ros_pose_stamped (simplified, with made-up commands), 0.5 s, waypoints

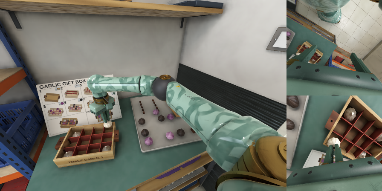R 616 -186 116, -1 0 -100, -24 97 0, 7. L 311 155 417, 0 0 -100, 0 100 0, 110. Base. Head -40 32. Camera 160 -58 535, 65 -55 -53, -65 -76 0
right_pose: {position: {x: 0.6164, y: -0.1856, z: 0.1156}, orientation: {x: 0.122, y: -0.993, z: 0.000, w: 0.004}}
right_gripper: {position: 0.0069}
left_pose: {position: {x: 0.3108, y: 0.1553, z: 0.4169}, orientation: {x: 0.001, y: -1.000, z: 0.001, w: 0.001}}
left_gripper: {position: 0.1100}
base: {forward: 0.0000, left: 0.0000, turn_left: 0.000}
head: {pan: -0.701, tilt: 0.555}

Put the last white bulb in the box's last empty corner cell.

right_pose: {position: {x: 0.6149, y: -0.1843, z: 0.0696}, orientation: {x: 0.122, y: -0.993, z: 0.000, w: 0.004}}
right_gripper: {position: 0.0000}
left_pose: {position: {x: 0.3109, y: 0.1552, z: 0.4165}, orientation: {x: 0.001, y: -1.000, z: 0.001, w: 0.001}}
base: {forward: 0.0000, left: 0.0001, turn_left: 0.000}
